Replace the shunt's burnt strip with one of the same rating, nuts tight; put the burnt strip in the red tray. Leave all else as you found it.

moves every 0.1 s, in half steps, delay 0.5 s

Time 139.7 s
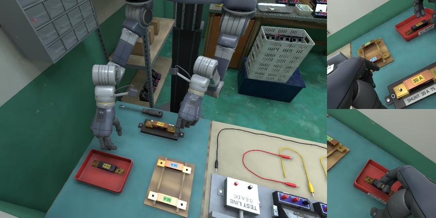C550 R453631323513599496474500403042t515517625i523577626m506572624r490540566l479539559e435624413 L512633343480598505525500597071t515512623i515395624m506457574r490460566l479461559e561642406

Rt500498500
Rm500500499
R502498504t500511502i500488502 Lt500496501i500505501
R506500506t500512502i500481497 L500500502t500489501i500511501
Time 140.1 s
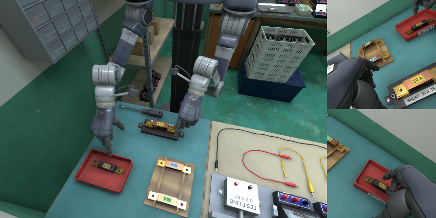C550 R453631323513599496474500403068t515491624i517604624m506544579r490540566l479539559e435624413 L512633343480598505525500597071t515512623i515395624m506457574r490460566l479461559e561642406

R508502512500500498500t500512501i500483495 L500502502500500502500t500486501i500512501
R513504519500500496500t500509497i500487485 Lt500488498i500513494
R517506525498500494500t500510492i501489486 L502504502502500504500t500490493i500513487
R523506533498500492500t500511485i501490490 L502506502502500506500t501488485i501513483
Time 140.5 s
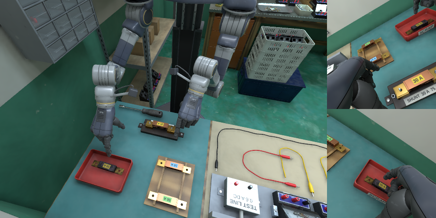C550 R453631323513599496474500403072t515488623i515605624m506544574r490540566l479539559e435624413 L512633343480598505525500597071t515512623i515395624m506457574r490460566l479461559e561642406

R527508537498498492500t500510485i501490496e507522528 L502506502502500506500t501490485i501510488
R530510541496498492500t501511489i501490499e509524532 L502506502502500506500t501489489i501510495
R530510543496500490500t501512495i501489500 L502508500502500506500t501488495i501510499
R532510545498500490500t502511498i501495500 L502510500502500508500i502512500
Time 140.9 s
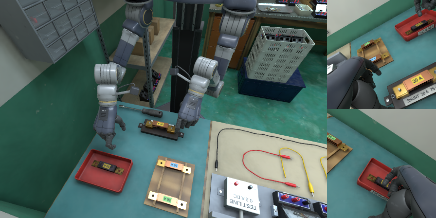C550 R455632326515599496474500403044t515504624i516581614m506544574r490540566l479539559e435625415 L512633343479598505525500597046t515496623i515413622m506457574r490460566l479461559e561642406

R532512547498500490500t501510499i500496500 L502510502502500508500t501490499i501505500
R532512545498500490500i500498500 L502508502502500506500i500505500
R530510543498500492500t500504500i500499500 L500508502502500506500t500495500
R528510541498500492500t500498499i501495498m500500499r500500499 L502508502502500506500t499503500i500503499
